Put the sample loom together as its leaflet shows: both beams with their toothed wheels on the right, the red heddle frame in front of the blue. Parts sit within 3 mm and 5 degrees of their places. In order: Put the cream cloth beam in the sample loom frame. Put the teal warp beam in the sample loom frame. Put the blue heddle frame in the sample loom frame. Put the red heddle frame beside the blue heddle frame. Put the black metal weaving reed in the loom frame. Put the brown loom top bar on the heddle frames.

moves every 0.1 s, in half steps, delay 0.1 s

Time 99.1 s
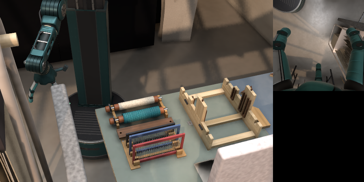C544 R409766520500600500495500400148t500416653i573542653m427542653e419684562

hold
R496500498498502501500
R486504491492510503500
R469510486486522505500
R458512481483530508500
R458508484483528508500
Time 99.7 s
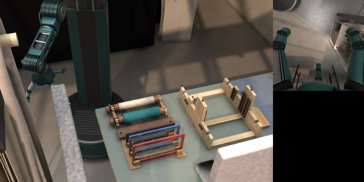C544 R405767517497600494485494401148t500416653i573542653m427542653e418687564

R473504490489518506500
hold
hold
R502500499
hold
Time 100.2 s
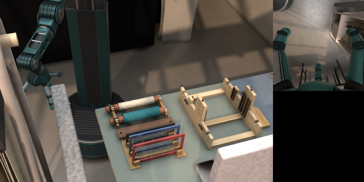C544 R400768516493599488474487404148t500416653i573542653m427542653e415691567

R494500499497504500500t500504500i496498500m504498500
R482502499493514500500t500510500i492495500m508495500
R466504498488526504500t500511500i490494500m510494500
R450504500482538506500t500509500i491495500m509495500
R440504503479546508500t500507500i491495500m509495500
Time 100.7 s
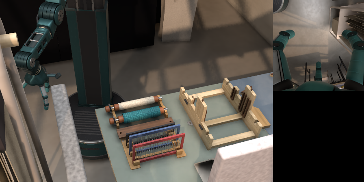C544 R395768515489598483463481409129t500427653i563536653m437536653e413694569

R436504511478552507500t500505500i497498500m503498500
R436504518478554507500t500505500i497498500m503498500
R438504531478556504500t500501501i491495501m509495501
R444502539480556503500t500497500i500500499m500500499
R450500550483556500500t500502499i501500499m499500499
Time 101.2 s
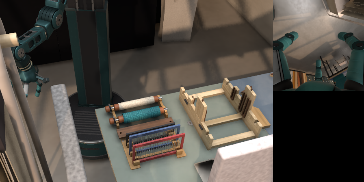C544 R379769519474593474428463441110t500433653i553531653m447531653e409707582

R455500556483556498500t500512500i487492500m513492500
R461500564484556495500t500501500i501500500m499500500
R470500570485556494500t500498500
R480500577487558492500
R488500581488558491500
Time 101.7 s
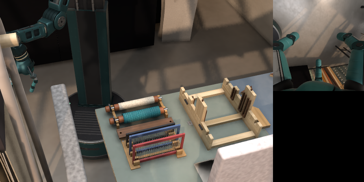C544 R369769535465591477409461488109t500436653i554531653m446531653e408719599

R496502585490556487500
R505502586491554484500
R516502588491554482500
R525500586493554480500
R534500585496554478500
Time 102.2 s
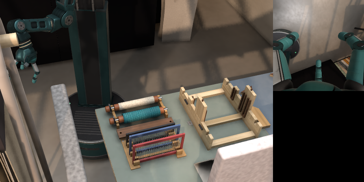C544 R370769557468594486411475537112t500436653i556532653m444532653e415727618

R542498583496552475500
R552498579495550474500
R557496572497548472500
R558494564497544472500
R552494553499538476500
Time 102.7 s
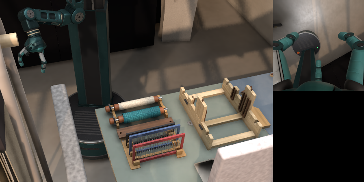C544 R383768578485599493432495574112t500436653i556532653m444532653e426731633

R542496539500528480500
R526496525500518487500
R513498510
R504500502
R500502500500500500500
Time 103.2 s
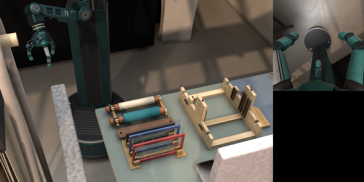C544 R391767585496600494447503585112t500436653i556532653m444532653e435732639

hold
hold
B500500501
B500500506
B500500515
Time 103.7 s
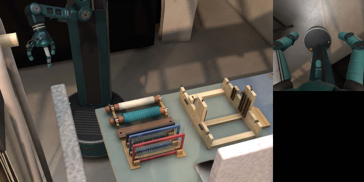C544 R391768585496600494447503585112t500436653i556532653m444532653e435732640

B500500525
B500500534
R502498499 B500500542
B500500550
R502500499 B500500558
